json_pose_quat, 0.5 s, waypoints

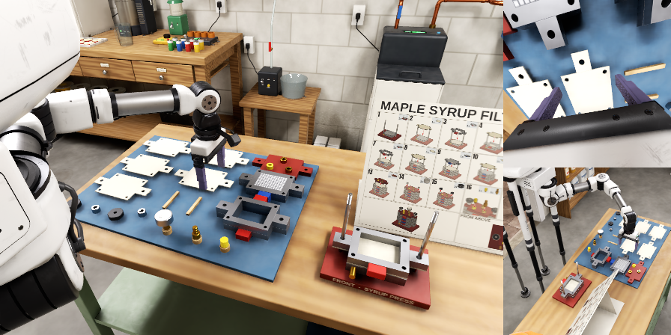R 766 73 41, 0 1 -100, -100 -1 0, 100. Base. Camera 130 -317 567, 76 32 -57, 37 -93 -3
{"arm": {"position": [0.766, 0.073, 0.041], "rotation": [0.004, -0.710, 0.705, 0.004], "gripper": 0.100}, "base": [0.000, 0.000, 0.000]}

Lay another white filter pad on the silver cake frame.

{"arm": {"position": [0.766, 0.073, 0.028], "gripper": 0.081}}
